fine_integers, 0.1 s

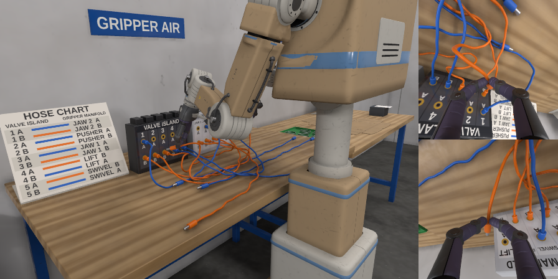R 486 -180 138, 33 -13 -93, 36 93 -1, 3, tips 0 -10 146, 0 9 147. L 437 242 134, 31 17 -93, -47 88 0, 1, tips 0 9 147, 0 -8 148. Base. Camera -352 835 416, 71 -66 -27, -69 -73 -3
48558,-17999,13792,5023,27359,-1015,271,0,-1004,14645,0,927,14683,43724,24185,13404,-6714,27042,1301,82,0,914,14695,0,-827,14776,0,0,0

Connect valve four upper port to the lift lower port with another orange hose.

50386,-17019,12534,2374,27685,-536,0,0,-258,14403,0,-43,14266,46061,20431,14548,-3499,27550,594,0,0,54,14336,0,438,14263,1,1,0
